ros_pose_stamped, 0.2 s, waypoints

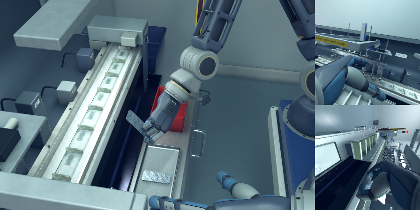R 628 18 202, 63 0 -78, 0 100 0, 18, tips 14 17 91, 14 59 92, 5 37 57, -8 35 50. L 498 349 460, 64 -61 -46, -74 -66 -16, 81, tips 13 10 103, 18 -89 104, 3 -89 105, -11 -90 102. Camera 495 589 802, 14 -74 -65, -98 -18 0
right_pose: {position: {x: 0.6279, y: 0.0184, z: 0.2019}, orientation: {x: 0.002, y: 0.943, z: 0.001, w: 0.333}}
right_gripper: {position: 0.0179}
right_thumb: {thumb_x: 0.0141, thumb_y: 0.0172, thumb_z: 0.0909}
right_index: {index_x: 0.0139, index_y: 0.0588, index_z: 0.0919}
right_middle: {middle_x: 0.0050, middle_y: 0.0367, middle_z: 0.0566}
right_ring: {ring_x: -0.0082, ring_y: 0.0347, ring_z: 0.0499}
left_pose: {position: {x: 0.4976, y: 0.3489, z: 0.4600}, orientation: {x: 0.764, y: -0.385, z: 0.496, w: 0.148}}
left_gripper: {position: 0.0806}
left_thumb: {thumb_x: 0.0126, thumb_y: 0.0103, thumb_z: 0.1033}
left_index: {index_x: 0.0178, index_y: -0.0890, index_z: 0.1043}
left_middle: {middle_x: 0.0033, middle_y: -0.0895, middle_z: 0.1053}
left_ring: {ring_x: -0.0106, ring_y: -0.0901, ring_z: 0.1021}

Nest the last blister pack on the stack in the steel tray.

right_pose: {position: {x: 0.6058, y: 0.0103, z: 0.1741}, orientation: {x: 0.002, y: 0.959, z: 0.000, w: 0.282}}
right_gripper: {position: 0.0029}
right_thumb: {thumb_x: 0.0141, thumb_y: 0.0192, thumb_z: 0.0899}
right_index: {index_x: 0.0143, index_y: 0.0539, index_z: 0.0900}
right_middle: {middle_x: 0.0050, middle_y: 0.0377, middle_z: 0.0546}
right_ring: {ring_x: -0.0082, ring_y: 0.0357, ring_z: 0.0488}
left_pose: {position: {x: 0.4975, y: 0.3489, z: 0.4599}, orientation: {x: 0.764, y: -0.385, z: 0.497, w: 0.148}}
